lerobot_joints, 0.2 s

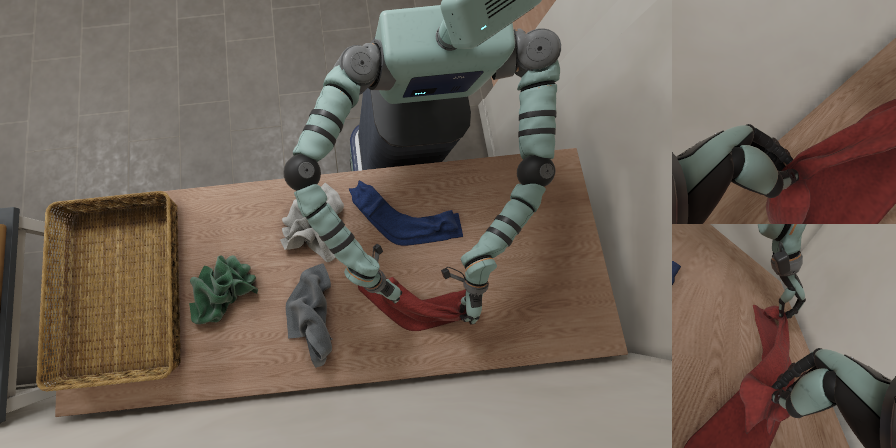R joints 88 55 -91 72 125 -38 -15, 647 -183 70, 3 3 -100, 68 73 4, 0, tips 13 38 102, 18 48 106, 1 43 103. L joints 81 18 -66 47 46 -59 85, 732 32 54, 23 -6 -97, -97 -9 -22, 2, tips 14 -34 103, 18 -48 105, 4 -48 104. Torso joints 213. Base. Camera 650 -328 1186, -20 1 -98, 10 100 -1
{"right_j1.pos": 88.4, "right_j2.pos": 55.0, "right_j3.pos": -91.4, "right_j4.pos": 71.6, "right_j5.pos": 124.6, "right_j6.pos": -37.9, "right_j7.pos": -14.7, "right_grip.pos": 0, "right_thumb_x.pos": 13.1, "right_thumb_y.pos": 38.3, "right_thumb_z.pos": 102.2, "right_index_x.pos": 18.4, "right_index_y.pos": 47.9, "right_index_z.pos": 105.6, "right_middle_x.pos": 1.4, "right_middle_y.pos": 43.4, "right_middle_z.pos": 103.3, "left_j1.pos": 81.4, "left_j2.pos": 18.1, "left_j3.pos": -66.2, "left_j4.pos": 47.4, "left_j5.pos": 45.7, "left_j6.pos": -59.4, "left_j7.pos": 84.9, "left_grip.pos": 2, "left_thumb_x.pos": 14.0, "left_thumb_y.pos": -34.0, "left_thumb_z.pos": 102.8, "left_index_x.pos": 18.3, "left_index_y.pos": -48.5, "left_index_z.pos": 104.7, "left_middle_x.pos": 4.1, "left_middle_y.pos": -48.2, "left_middle_z.pos": 104.1, "t1.pos": 212.7, "forward.pos": 0.0, "left.pos": 0.0, "turn_left.pos": 0.0}

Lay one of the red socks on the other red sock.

{"right_j1.pos": 87.3, "right_j2.pos": 55.6, "right_j3.pos": -90.9, "right_j4.pos": 71.6, "right_j5.pos": 124.8, "right_j6.pos": -38.0, "right_j7.pos": -15.8, "right_grip.pos": 0, "right_thumb_x.pos": 17.6, "right_thumb_y.pos": 66.7, "right_thumb_z.pos": 84.2, "right_index_x.pos": 15.6, "right_index_y.pos": 24.0, "right_index_z.pos": 93.0, "right_middle_x.pos": 3.8, "right_middle_y.pos": 35.1, "right_middle_z.pos": 98.6, "left_j1.pos": 81.3, "left_j2.pos": 16.3, "left_j3.pos": -66.3, "left_j4.pos": 45.3, "left_j5.pos": 45.4, "left_j6.pos": -59.0, "left_j7.pos": 84.8, "left_grip.pos": 0, "left_thumb_x.pos": 14.5, "left_thumb_y.pos": -48.6, "left_thumb_z.pos": 96.5, "left_index_x.pos": 16.8, "left_index_y.pos": -37.5, "left_index_z.pos": 100.4, "left_middle_x.pos": 3.5, "left_middle_y.pos": -44.3, "left_middle_z.pos": 102.2, "t1.pos": 212.8, "forward.pos": 0.0, "left.pos": 0.2, "turn_left.pos": 0.0}
